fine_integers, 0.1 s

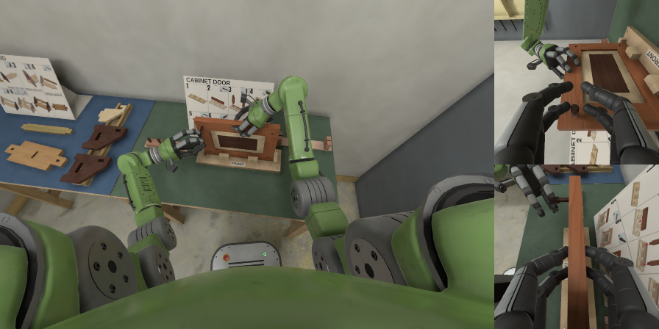R 569 -12 241, 14 64 -76, 98 -21 1, 15, tips 18 -15 146, 18 16 146, -18 16 146, -18 -15 145. L 530 139 226, 32 -95 2, 4 -1 -100, 11, tips 19 13 147, 18 -13 147, -18 -17 146, -18 19 142. Base. Head -5 62. Camera 98 -5 815, 47 -4 -88, -8 -100 0
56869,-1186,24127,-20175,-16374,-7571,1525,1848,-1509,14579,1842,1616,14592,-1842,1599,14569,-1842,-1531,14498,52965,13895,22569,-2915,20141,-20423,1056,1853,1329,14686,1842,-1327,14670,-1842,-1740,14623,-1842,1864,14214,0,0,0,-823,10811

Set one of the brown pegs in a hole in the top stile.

56805,-1163,23856,-20196,-16365,-7489,46,1838,1755,12613,1842,-2903,11498,-1842,-2908,11487,-1842,2736,11549,51789,14107,22704,-3296,20080,-20291,1019,1853,1320,14687,1842,-1295,14658,-1842,-1734,14590,-1842,1882,14320,5,-3,-1,-815,10811
